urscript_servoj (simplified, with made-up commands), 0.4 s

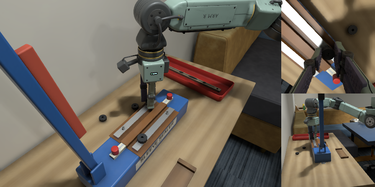R joints 40 110 -82 102 -69 93 6, 694 120 92, 0 1 -100, 85 -53 0, 24. Torso joints 540. Base. Camera 394 417 461, 58 -51 -63, -67 -74 -2
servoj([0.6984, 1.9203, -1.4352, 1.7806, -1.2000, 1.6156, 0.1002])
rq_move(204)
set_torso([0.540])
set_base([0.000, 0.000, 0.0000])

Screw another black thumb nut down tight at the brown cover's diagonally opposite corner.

servoj([0.7030, 1.9303, -1.4448, 1.7786, -1.1868, 1.6078, 1.0027])
rq_move(221)
